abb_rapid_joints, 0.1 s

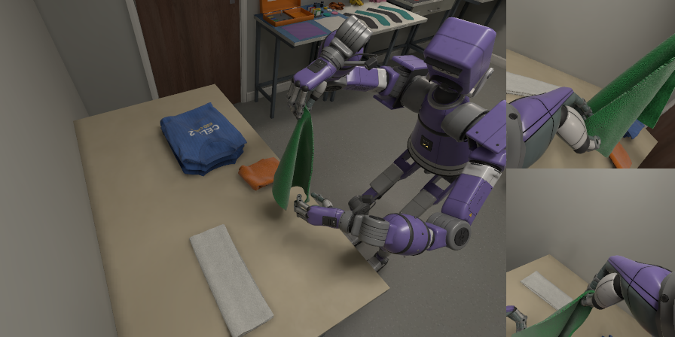R joints 131 14 -45 73 44 -99 34, 647 -66 1248, 25 2 -97, 96 9 25, 0, tips 19 37 126, 19 53 126, 4 48 125, -12 47 122. L joints 75 22 -26 79 88 -57 28, 625 9 964, -21 -91 -35, -97 22 0, 32, tips 15 -25 124, 21 -71 125, 4 -73 125, -12 -72 122. Torso joints 361. Base. Camera 1061 418 1697, -34 -60 -73, -88 48 2
T_ROB_R: MoveAbsJ [131.3,14.2,-45.0,72.8,44.5,-99.4,33.9], vmax, fine, tool0;
T_ROB_R: g_MoveTo 0.0;
T_ROB_R: Set_thumb [18.7,37.4,126.1];
T_ROB_R: Set_index [19.2,52.9,126.1];
T_ROB_R: Set_middle [3.8,47.9,125.5];
T_ROB_R: Set_ring [-12.3,46.8,121.9];
T_ROB_L: MoveAbsJ [75.3,21.8,-25.6,79.4,87.7,-57.3,28.2], vmax, fine, tool0;
T_ROB_L: g_MoveTo 32.5;
T_ROB_L: Set_thumb [15.1,-24.7,123.8];
T_ROB_L: Set_index [20.9,-71.3,125.0];
T_ROB_L: Set_middle [4.1,-73.0,125.1];
T_ROB_L: Set_ring [-12.3,-71.8,121.9];
Set_torso [360.5];
Set_base [0.0,0.0,0.0];

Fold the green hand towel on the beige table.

T_ROB_R: Set_thumb [17.9,66.0,114.2];
T_ROB_R: Set_index [19.7,38.9,120.3];
T_ROB_R: Set_middle [4.7,40.7,121.6];
T_ROB_L: MoveAbsJ [75.1,21.9,-25.6,79.9,87.5,-57.3,28.5], vmax, fine, tool0;
T_ROB_L: g_MoveTo 28.7;
T_ROB_L: Set_thumb [15.1,-26.2,123.9];
T_ROB_L: Set_index [20.9,-69.1,125.0];
T_ROB_L: Set_middle [4.1,-69.7,125.3];
T_ROB_L: Set_ring [-12.4,-69.1,121.9];
Set_base [0.1,0.1,0.0];
